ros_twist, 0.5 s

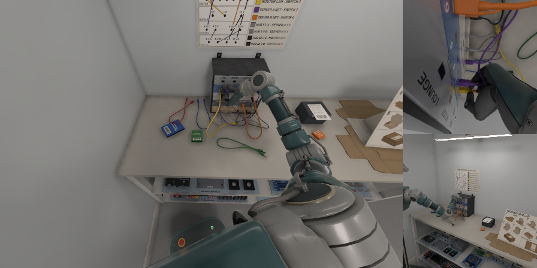R 621 -329 172, 82 56 -14, -19 3 -98, 0, tips 15 36 105, 19 56 108, 7 43 67, -10 41 60, -22 41 53. Base. Camera 117 -31 632, 54 -21 -82, -37 -93 0

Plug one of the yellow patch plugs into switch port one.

twist: {linear: {x: 0.000, y: 0.000, z: -0.001}, angular: {x: 0.00, y: 0.00, z: 0.00}}
gripper: {position: 0.010}
thumb: {thumb_x: -0.002, thumb_y: -0.015, thumb_z: 0.004}
index: {index_x: -0.005, index_y: 0.020, index_z: 0.004}
middle: {middle_x: 0.000, middle_y: 0.000, middle_z: 0.010}
ring: {ring_x: 0.000, ring_y: -0.002, ring_z: 0.008}
little: {little_x: 0.000, little_y: -0.002, little_z: 0.008}
cmd_vel: {linear: {x: 0.000, y: 0.000}, angular: {z: 0.000}}
